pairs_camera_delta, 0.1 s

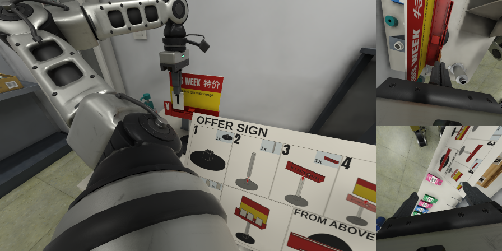R 340 39 80, 0 81 58, -33 -55 77, 110. L -38 -123 456, 0 81 58, -36 54 -76, 2. Base. Head 71 36. Camera 433, 0 -81 -58

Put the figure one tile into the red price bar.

R: position x=+0 y=+0 z=+0 | L: position x=+0 y=+6 z=+5 rotation rx=+0.5 ry=+0.4 rz=+0.3 grip=-2 | base forward=+0 left=+0 turn_left=+0.0
